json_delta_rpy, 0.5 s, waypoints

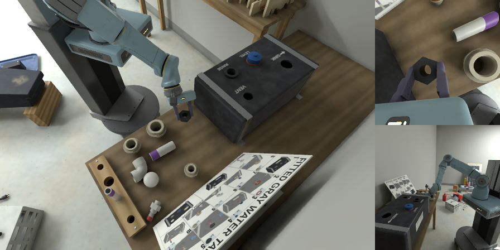R 541 -267 82, 43 -48 -77, -75 -67 0, 43. Camera 732 -648 729, -20 47 -86, 93 37 -1

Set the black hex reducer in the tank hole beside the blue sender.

{"arm": {"position": {"x": 6.5, "y": 37.0, "z": 112.1}, "rotation": {"roll": 0.4, "pitch": 0.4, "yaw": 13.8}, "grip": 0.46}}
